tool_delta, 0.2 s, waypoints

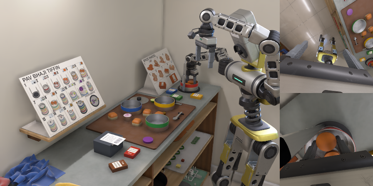R 407 878 2335, 11 99 11, 69 0 -72, 57. L 294 420 1387, 0 100 0, -30 0 96, 110. Base. Camera 928, 0 38 92, 100 0 0

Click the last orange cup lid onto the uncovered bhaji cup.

R500500500500500500510 L500500500 B500500500
